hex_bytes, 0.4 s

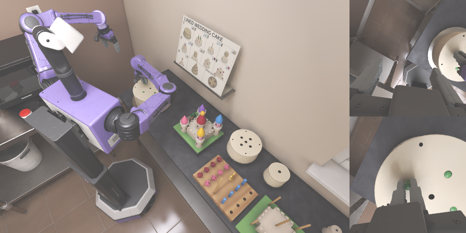R -227 926 1035, 5 97 24, 98 0 -18, 12. L -428 719 1141, 7 99 12, 85 0 -53, 94. Base. Camera 1073, -1 79 61, 100 2 0

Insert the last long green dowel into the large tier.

7FD804815800800800BB0800800800800800800000800800800
